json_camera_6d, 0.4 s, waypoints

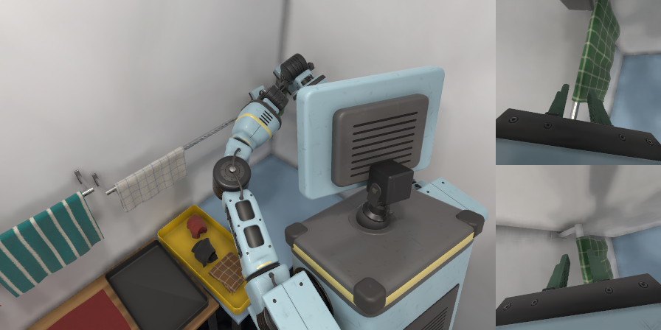R 142 -317 1250, -7 6 100, 61 79 -1, 33. L 30 -219 1152, -24 -9 97, 47 86 20, 34. Base. Camera 1099, 2 -72 -70
{"right": {"position": [0.142, -0.317, 1.250], "rotation": [0.792, -0.604, 0.091, 0.607, 0.795, -0.009], "gripper": 0.033}, "left": {"position": [0.030, -0.219, 1.152], "rotation": [0.849, -0.502, 0.163, 0.471, 0.860, 0.197], "gripper": 0.034}, "base": [0.000, 0.000, 0.000]}

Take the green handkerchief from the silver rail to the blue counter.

{"right": {"position": [0.142, -0.299, 1.273], "rotation": [0.792, -0.604, 0.091, 0.607, 0.795, -0.008], "gripper": 0.033}, "left": {"position": [0.019, -0.215, 1.181], "rotation": [0.841, -0.519, 0.152, 0.499, 0.853, 0.152], "gripper": 0.034}, "base": [0.000, 0.000, 0.000]}
